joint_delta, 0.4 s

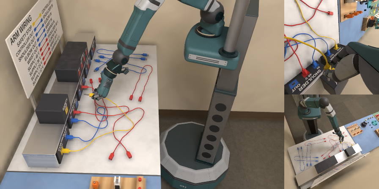R joints -49 52 97 -10 -80, 501 468 985, 74 -5 -67, -27 89 -36, 2, tips 17 35 124, 16 59 125, 7 45 62. Torso joints 798. Base. Camera -21 1272 1814, 24 -71 -66, -94 -34 1

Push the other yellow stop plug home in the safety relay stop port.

R458533359636470498t505535483i507467482m500500500 B500500500
